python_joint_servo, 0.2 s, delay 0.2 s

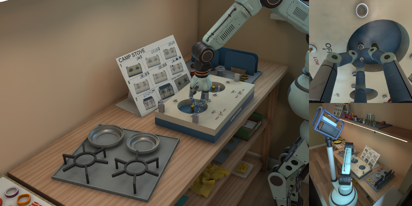R joints -51 46 83 -9 48 80, 370 449 917, 4 -3 -100, 92 -39 5, 1, tips 0 -6 145, 8 5 146, -9 5 146. Torso joints 309. Base. Camera -267 1684 1714, 51 -71 -49, -82 -56 -4
arm.servo_j([-0.888, 0.800, 1.454, -0.161, 0.834, 1.391])
arm.gripper.move(0.001)
arm.move_thumb(0.000, -0.006, 0.145)
arm.move_index(0.008, 0.005, 0.146)
arm.move_middle(-0.009, 0.005, 0.146)
torso.move(0.309)
base.move(0.000, 0.000, 0.000)

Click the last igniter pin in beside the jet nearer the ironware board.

arm.servo_j([-0.887, 0.811, 1.461, -0.168, 0.812, 1.397])
arm.gripper.move(0.016)
arm.move_thumb(0.000, 0.011, 0.134)
arm.move_index(-0.017, -0.005, 0.128)
arm.move_middle(0.017, -0.008, 0.126)
